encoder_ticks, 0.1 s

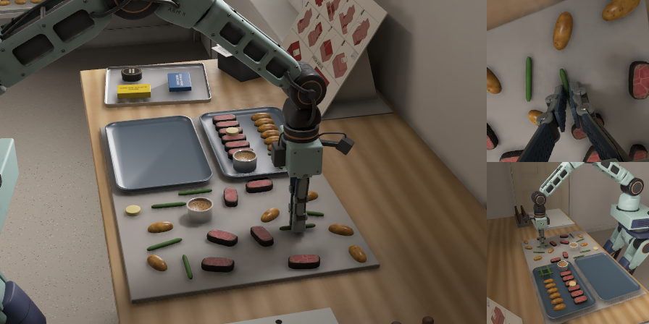R joints -4 54 6 78 -7 49 7, 622 85 37, 0 0 -100, 9 -100 0, 8. Torso joints 383. Base. Camera 410 -1186 894, 7 87 -50, 100 -8 0
2000,2662,2121,2931,1970,2600,2133,8,383,0,0,2048

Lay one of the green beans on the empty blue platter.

1981,2632,2110,2951,1984,2609,2188,6,383,0,0,2048
